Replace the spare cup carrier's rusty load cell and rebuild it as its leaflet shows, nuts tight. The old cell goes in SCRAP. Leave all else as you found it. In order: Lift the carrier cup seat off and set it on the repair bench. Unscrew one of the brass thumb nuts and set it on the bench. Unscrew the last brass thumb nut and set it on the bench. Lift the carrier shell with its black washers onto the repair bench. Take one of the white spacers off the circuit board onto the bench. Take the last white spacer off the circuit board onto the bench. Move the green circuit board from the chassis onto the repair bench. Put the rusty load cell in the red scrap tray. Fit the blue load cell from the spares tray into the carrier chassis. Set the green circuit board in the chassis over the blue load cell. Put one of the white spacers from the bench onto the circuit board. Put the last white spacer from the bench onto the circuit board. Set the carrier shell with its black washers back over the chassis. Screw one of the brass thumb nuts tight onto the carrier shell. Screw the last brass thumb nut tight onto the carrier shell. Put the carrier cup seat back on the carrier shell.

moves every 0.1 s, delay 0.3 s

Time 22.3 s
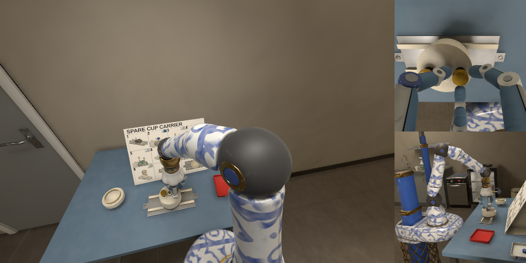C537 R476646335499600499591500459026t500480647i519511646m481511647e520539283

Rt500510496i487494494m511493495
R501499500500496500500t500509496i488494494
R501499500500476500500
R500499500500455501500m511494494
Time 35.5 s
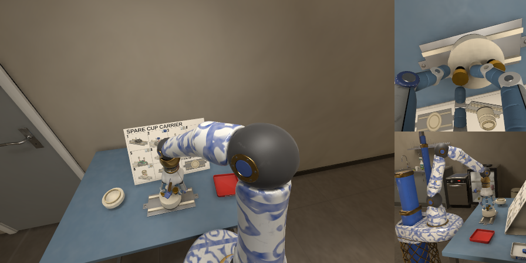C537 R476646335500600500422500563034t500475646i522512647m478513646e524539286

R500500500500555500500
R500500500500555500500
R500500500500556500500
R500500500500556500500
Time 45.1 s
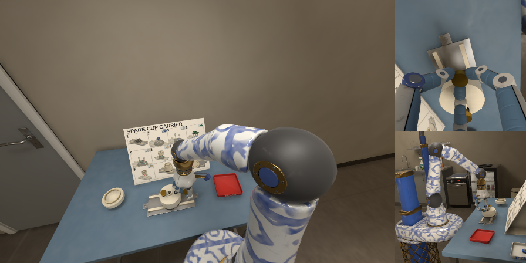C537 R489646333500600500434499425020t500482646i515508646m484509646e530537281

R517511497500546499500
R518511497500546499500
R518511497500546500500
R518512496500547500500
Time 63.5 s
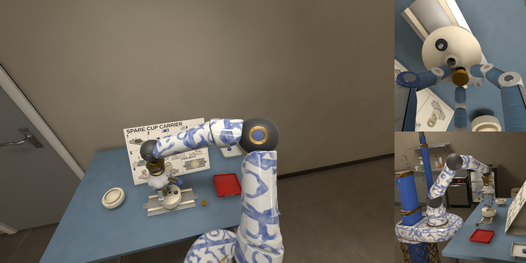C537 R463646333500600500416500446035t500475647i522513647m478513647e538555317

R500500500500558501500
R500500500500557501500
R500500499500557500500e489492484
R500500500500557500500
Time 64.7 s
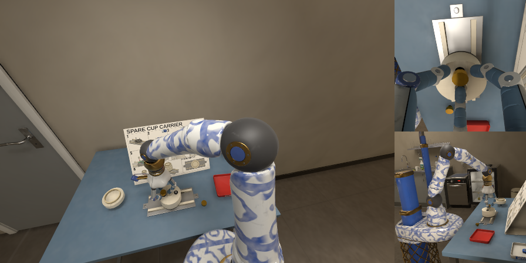C537 R463646332500600499549500587035t500475647i522513647m478513647e523542296

R500499500500557500500t500504500i496498500m503498500
R500500499501557500500t500509500i492495500m508496500
R500500499501552500500t500502499i498499499m502499499
R500499500500530500500t500506498i492495497m507496497
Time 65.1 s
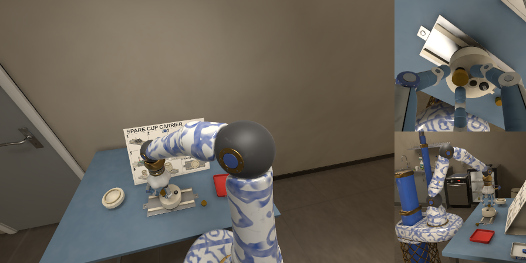C537 R463646332500600499596500528035t500475647i522513647m478513647e520541292

Rt500511495i486493492m513492493
Rt500514494i483491491m516491492
Rt500510496i487493494m512493495
R501500500500500500500t500509496
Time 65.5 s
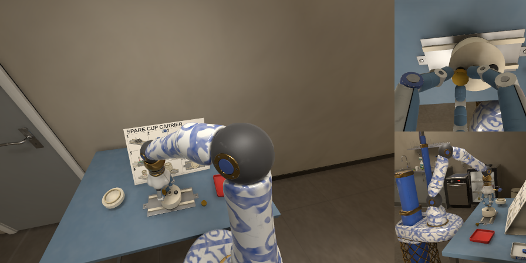C537 R463646332500600500591500458023t500481646i517509646m484510645e518541289

hold
R500500500500485500500e503501505
R500500500500461500500
R501500500500446500500t500510496i487492493m512493494
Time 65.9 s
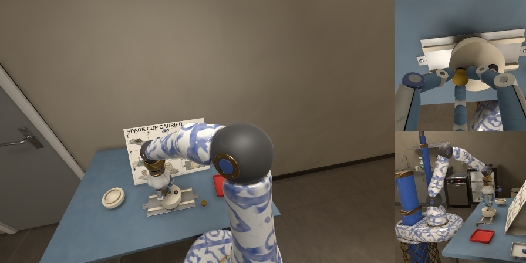C537 R463646332500600500591500458020t500482646i516509646m485509646e518541289

R500500500500443500500t500512495i485491492m515492492
R500500500500443500500t500513494i484490491m517492491
R500500500500443500500t500514493i483489490m518491490e507502508
R500500500500443500500
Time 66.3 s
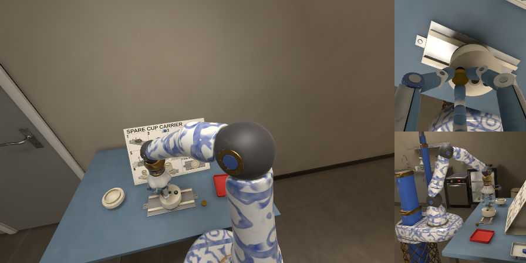C537 R463646332500600499598500518020t500482646i516509646m484509646e519541291

R500500500500443500500
R500500500500443500500e509503510
R500500500500443500500
R500500500500443500500
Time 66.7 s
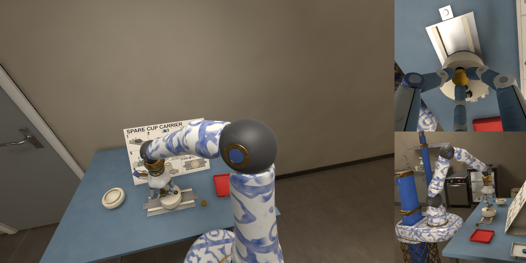C537 R463646332500600500548500588020t500482646i516509646m485509646e522542294

R500499500499443500500e511506514
R500499500499443500500
R500500500500443500500
R500500500500444500500e513509518
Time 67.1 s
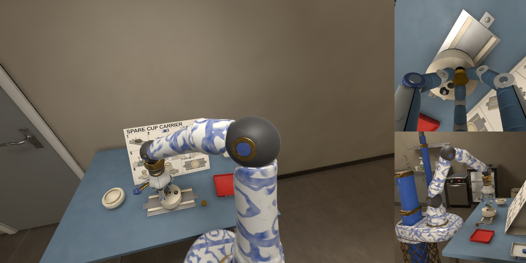C537 R463646332500600500463500593020t500483646i516509646m484509646e525543299

R500499500500444500500
R500499500500443500500
R500499500500443500500e514515522
R500499500500443500500
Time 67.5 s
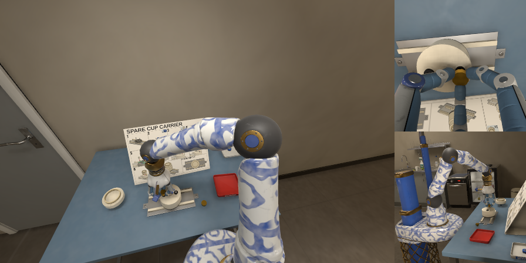C537 R463646332500600500405500531020t500482646i516509646m485509646e531547306

R501499500500443500500
R501499500500444500500e511521523
R501499500500443500500
R501499500500443500500
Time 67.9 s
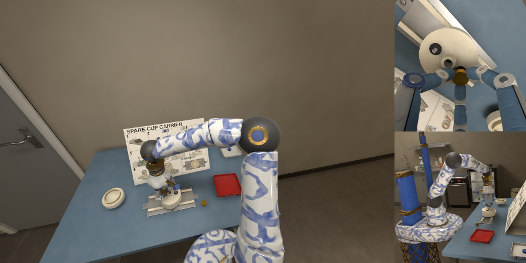C537 R463646332500600500416500446020t500482646i516509646m485509646e537553315

R501499500501443499500
R501499500501444500500e506524519
R501499500500443500500t500513494i484488490m519491489
R501499500500443500500
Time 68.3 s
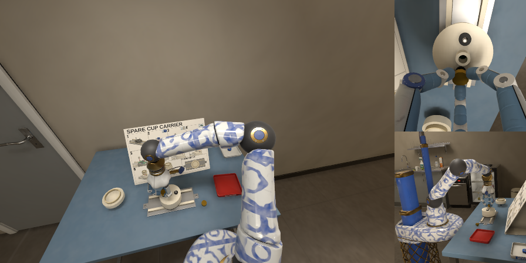C537 R463646332500600499478499402020t500482646i515509646m484509646e542563325

R501499500501443500500t500512494i485488491m518492490
R501499501500443500500t500506497i492495496m509496496e501524514
R501499501500443499500t500501500i500501500m499500500
R501499501501459500500t500499500i501501500
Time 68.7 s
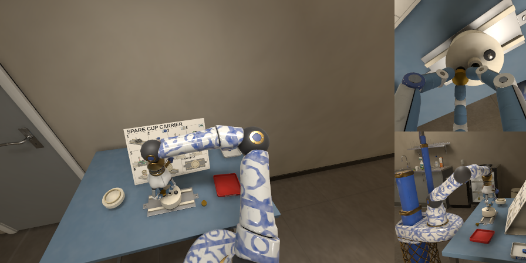C537 R463646332500600499569500428020t500482646i515509646m485509646e544573332

R500499500501482500500i502501500m499501500
Rt500499499i503501500m500502500
Rt500498499i503502500m499502499
Rt500496499i503502500m498503499
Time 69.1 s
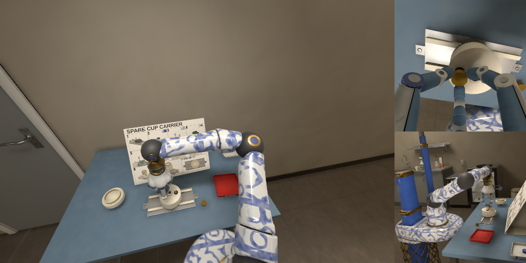C537 R463646333500600500599500489024t500480647i516510646m481509646e544582337

Rt500497500m498501500
R500500500499513500500i503501500e500498499
R500500500499536500500t500499501m498501501
R500500500500552500500e500481490
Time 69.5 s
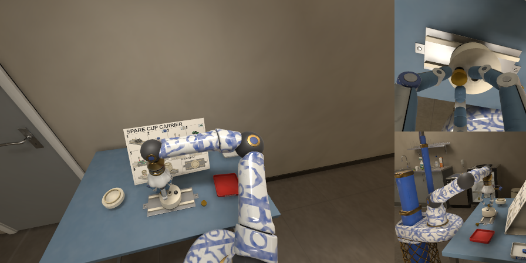C537 R463646333500600500600500490028t500478646i519511646m481511646e544582337

R500499499500557500500
R500499499500557500500t500499500
R500500500500557500500e497478485
R500500500500557500500
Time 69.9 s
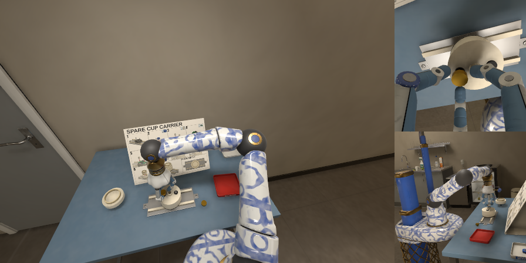C537 R463646333500600499578499437034t500475647i521512646m479512646e544577335

R501500500500557500500
R500499499500557500500
R500499500499557501500e493480482
R500500500500556501500
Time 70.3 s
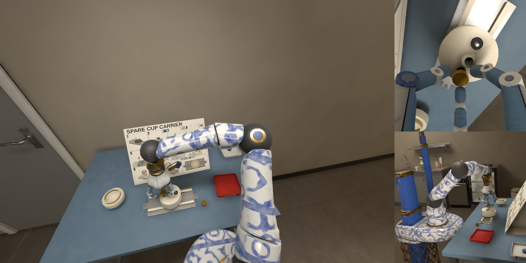C537 R463646332501600500500500400034t500475646i521512646m478513647e542567328

R500500500500556500500
R500499499499557500500e488483479
R500500500499557500500
R500500500500557500500e488486480
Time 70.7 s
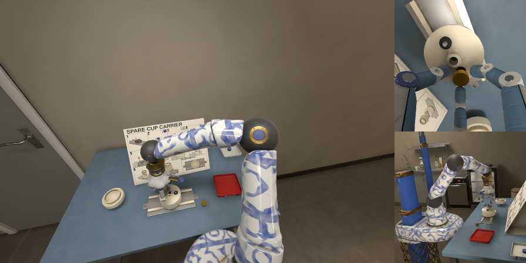C537 R463646332500600500431500428035t500474646i522512646m478513647e539557319

R500499500500557500500
R501500500500557500500
R500500500500556500500
R499500500500556500500e489493486
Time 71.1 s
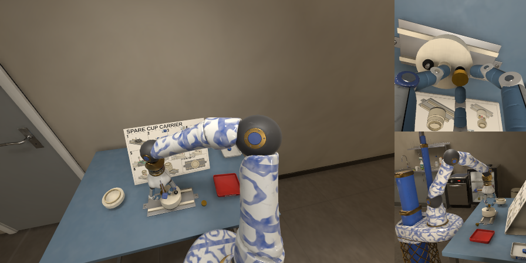C537 R463646332500600499402500519035t500474646i522512646m478513647e533549309

R500500500500557500500
R501500500500557500500
R500499500500557500500
R500499500500557500500
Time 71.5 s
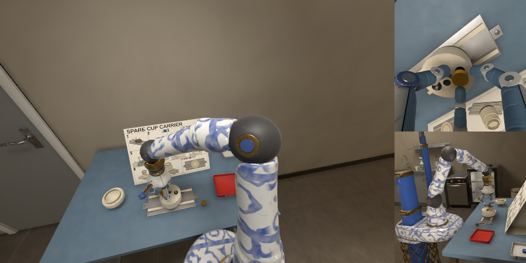C537 R463646332500600499452501588035t500474646i521512646m478513647e527545301

R500500500500556500500e494497492
R500500500500557500500
R501500500500557500500
R500500500500557500500
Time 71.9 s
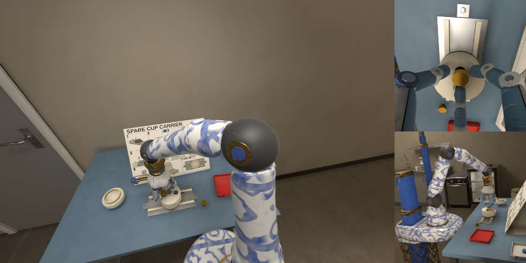C537 R463646332500600499538501593035t500474646i521512646m478513647e523542296

R500500500500557500500
R500500500500557499500t500505500i496498500m505497500
R500500500500557499500t500511500i491495500m509494500
R500500500500544500500t500502499i498499499m503498499
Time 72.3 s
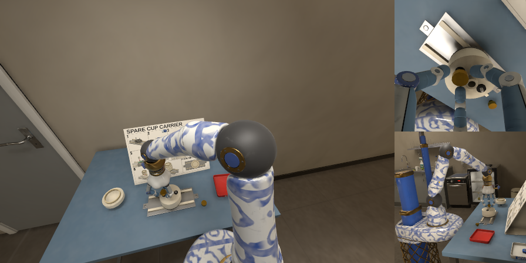C537 R463646332500600499595501530035t500474646i521512646m478513647e520541292

R500499499500520500500t500507497i491495496m509495495
Rt500512494i485492492m515491491
R500500500t500515493i482490490m518490490
Rt500514494i483490491m516490491
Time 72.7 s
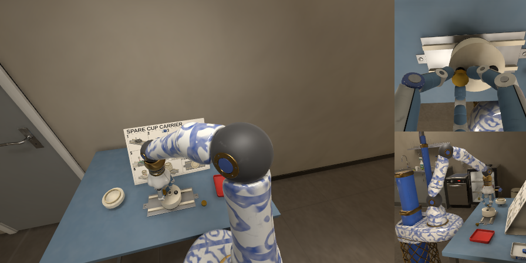C537 R463646332500600499591500459024t500480646i517510646m483510647e518541290

hold
hold
R501499501e503500502
Re503500502
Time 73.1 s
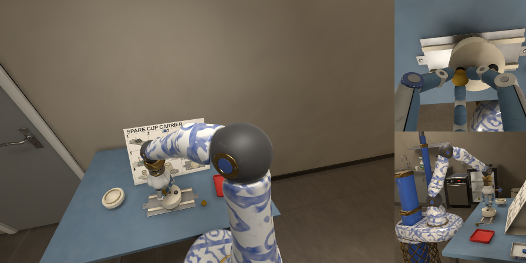C537 R463646332500600499591499459020t500482645i516509645m485509645e517541289

hold
hold
R500499500500476500500
R500499500500452500500
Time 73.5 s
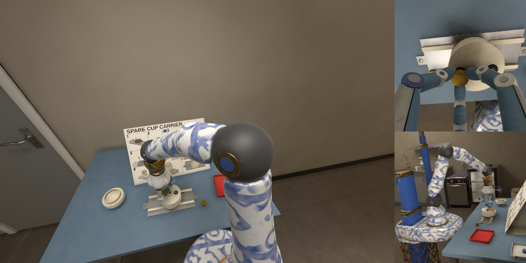C537 R463646332500600499591499459020t500482646i515509645m484508645e518541290

R500499500500445500500
R500499500500444501500
R501499500500444501500e508502508
R501499500500444500500
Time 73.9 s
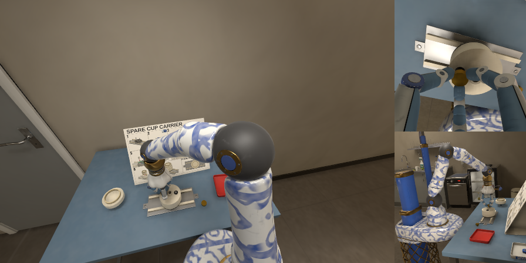C537 R463646332500600499600500505020t500482646i515510645m484508645e519541291

R501499500500444500500i485488491m517493492
R500499500500444500500
R500499500500443500500e509503510
R500499500500443500500
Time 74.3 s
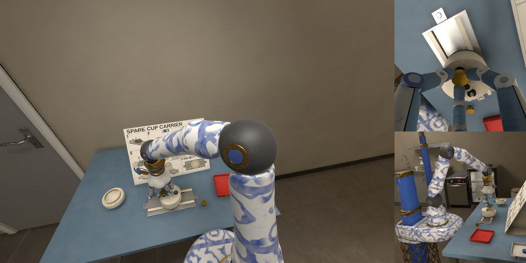C537 R463646332500600499562500579020t500482646i515509645m484507645e522542294

R501499500500444500500
R501499500500444500500e511505513
R500499500500444500500
R501499500499444500500
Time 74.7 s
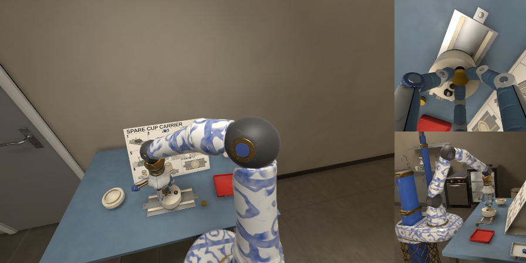C537 R463646332500600500479500598020t500482646i516509646m485508646e525543298

R501499500499444500500e513510518
R501499500500444500500
R501499500500444500500
R501499500500444500500i483488489m516491491e514516522
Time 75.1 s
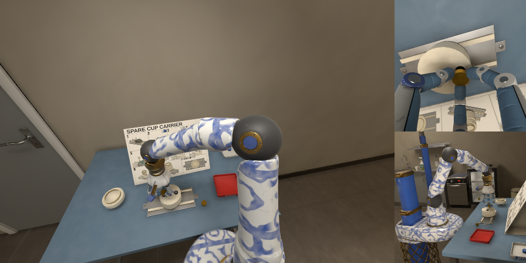C537 R463646332500600500417500556020t500482646i516509646m485509646e530546304

R501499500500444500500
R501499500500443500500
R501499500500444500500
R501499500500445500500e510521522
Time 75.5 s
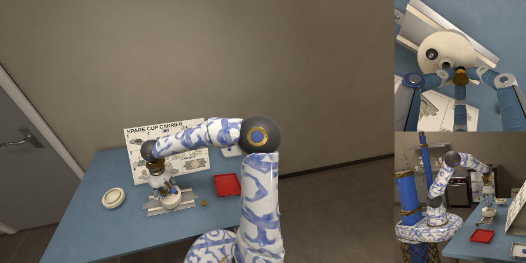C537 R463646333500600499404500474020t500482646i516510646m485509646e536552313

R501499500500444500500
R501499501500444500500
R501499501501444500500e506523518
R501499501501444500500
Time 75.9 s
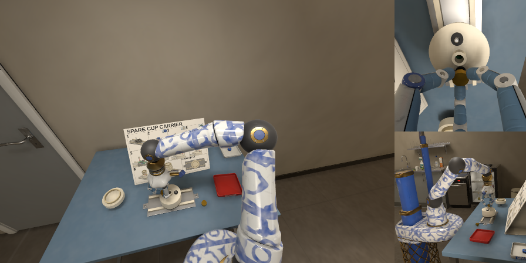C537 R463646332500600499468499405020t500482646i515510646m484509646e541560322

R501499501500444500500
R501498501500444499500i485486490m518491490e502523515
R501497501501444500500
R501497501501448500500
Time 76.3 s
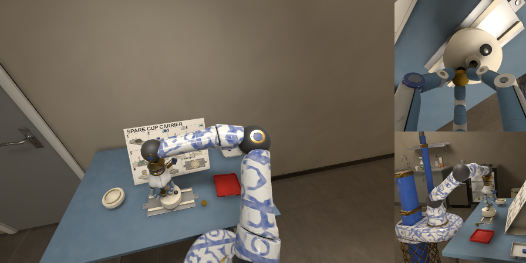C537 R463646333500600499552499415020t500482646i515510645m484509646e544571331

R501497500500468500500
hold
Rt500514493i484490490m516491491
R500500500t500512494i486492492m512492493
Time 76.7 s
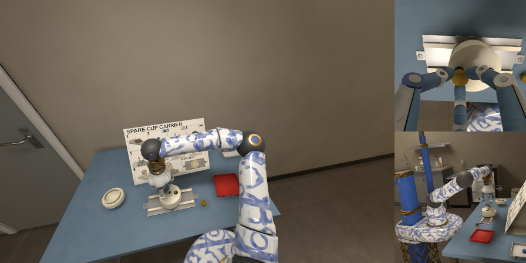C537 R463645333500600499597500477020t500482646i516508646m485509646e544580336

Rt500509496i488494494m509494495e499503502
R500497500i488493494
R500495498500501500500
R497492493500510500500m510493495
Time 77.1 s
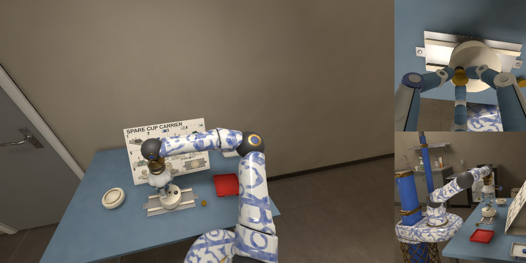C537 R463645333500600499598500480020t500482646i516508646m485509646e544581337

R493491487500521500500
R488501478500531499500t500510495i487492493m511493494
R485513471500537499500t500512494i486491492m513492493e479484492
R482521466500541500500t500513494i484490491m515491492e475485491
